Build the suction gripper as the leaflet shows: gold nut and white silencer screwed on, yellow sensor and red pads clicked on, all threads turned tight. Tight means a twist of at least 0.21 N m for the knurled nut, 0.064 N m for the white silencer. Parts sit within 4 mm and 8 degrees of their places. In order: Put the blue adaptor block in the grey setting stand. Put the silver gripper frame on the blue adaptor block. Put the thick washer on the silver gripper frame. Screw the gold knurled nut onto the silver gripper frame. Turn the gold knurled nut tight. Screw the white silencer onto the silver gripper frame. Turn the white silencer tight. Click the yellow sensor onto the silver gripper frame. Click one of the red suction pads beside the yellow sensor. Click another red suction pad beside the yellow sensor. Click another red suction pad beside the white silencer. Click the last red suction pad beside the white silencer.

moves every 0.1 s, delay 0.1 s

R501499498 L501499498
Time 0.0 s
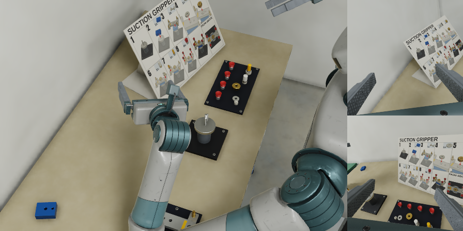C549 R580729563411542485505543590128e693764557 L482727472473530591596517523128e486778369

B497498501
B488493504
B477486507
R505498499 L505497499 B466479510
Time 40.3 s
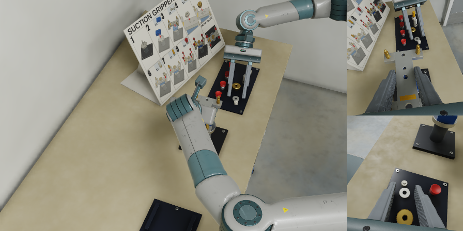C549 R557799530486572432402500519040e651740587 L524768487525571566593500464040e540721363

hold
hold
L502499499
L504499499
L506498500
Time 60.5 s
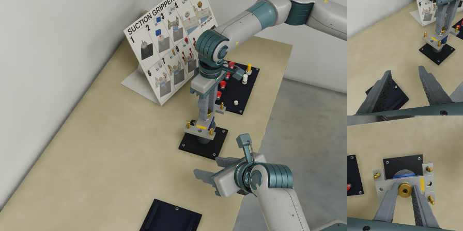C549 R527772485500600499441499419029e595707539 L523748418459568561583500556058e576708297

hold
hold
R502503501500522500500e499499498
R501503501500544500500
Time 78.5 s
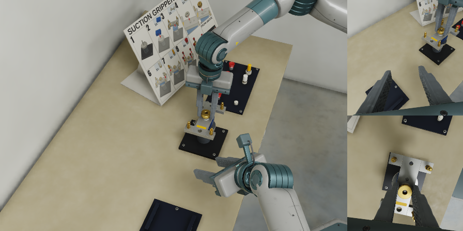C549 R527773485499600500596500474029e596696537 L523748418459568561583500556058e575709297

R501499501500500500500
R501499501500500500510
hold
hold
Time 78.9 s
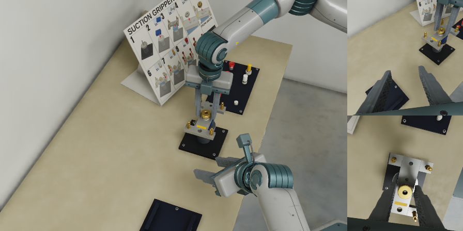C549 R527773486500600500596500473039e596696537 L523748419459568561583500556058e575709297

hold
R502499500500494500500
R502499500500474500500
R501499500500453500500
R501499501500440500500
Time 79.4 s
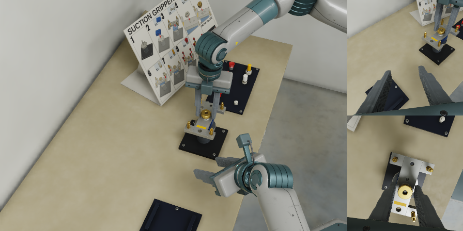C549 R527773485500600500600500491039e596698537 L523748418459568561583500556058e575709297

R500499501500435500500e498508499
R501499500500434500500
R501499500500434501500
R501500499500434501500
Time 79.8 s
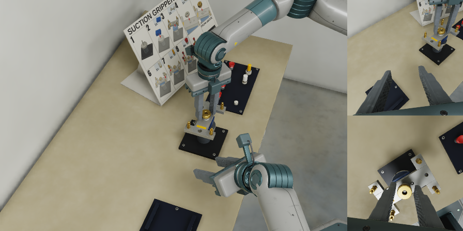C549 R527773485500600500576500565039e595700537 L523748419459568561583500556058e575708297

R501499499500434500500
R501500500500434500500
R501499500500434500500
R502499500499434500500
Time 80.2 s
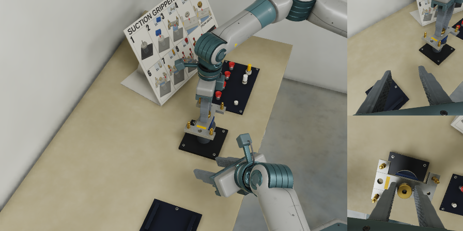C549 R527773485500600500503500600039e595703538 L523748418459568561583500556058e576708297

R502499499500434500500
R502499500500434500500
R502499500500434500500
R502499500499434500500
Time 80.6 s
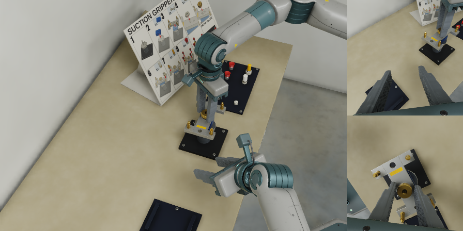C549 R527773485500600500429500570039e594706538 L523748418459568561583500556058e576708297

R503499500499434500500e499503499
R503500500500434500500
R503499501500434501500
R502499501500434500500
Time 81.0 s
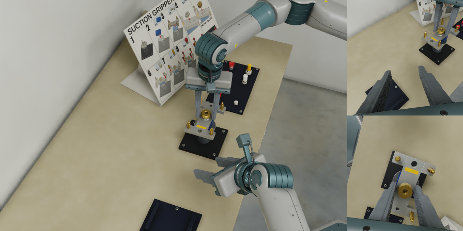C549 R527773485500600500400500495039e595707538 L523748418459568561583500556058e576709297

R502499501500434500500
R502499501500434500500
R502499501500434500500
R502499502500434500500
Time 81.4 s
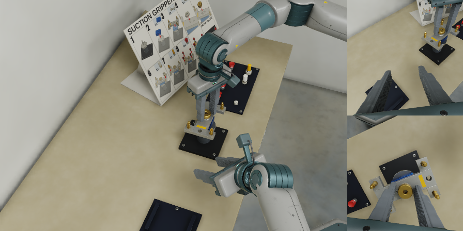C549 R527773485500600500436500423039e595709539 L523748418459568561583500556058e575709297

R502499502500434500500
R502499502500434500500
R501499501500439500500
R501499501500459500500
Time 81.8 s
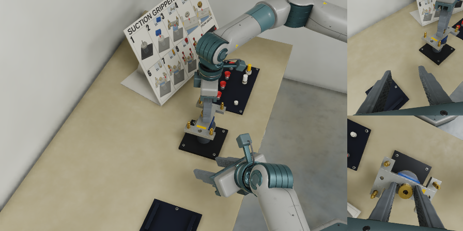C549 R528773485500600500512500401039e594710539 L523748418459568561583500556058e575709297

hold
hold
hold
R502499501500500500462
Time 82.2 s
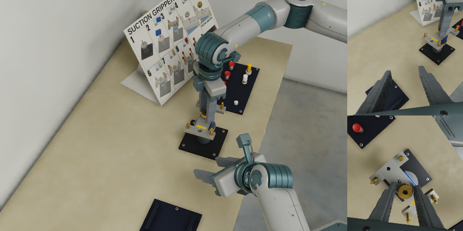C549 R527773485500600500538500407039e594710539 L523748418459568561583500556058e576709297

hold
hold
R501499501
hold
R501499501500514501500
